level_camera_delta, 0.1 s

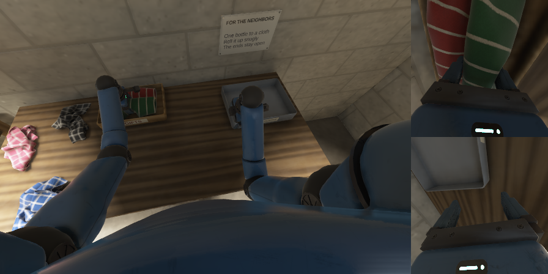R 138 616 446, -6 94 33, 17 34 -93, 93. L -408 678 565, -6 94 33, 17 33 -93, 67. Base. Camera 745, 0 88 48, 100 0 0

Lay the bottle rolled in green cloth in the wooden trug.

R500500499 L502507491495500499492
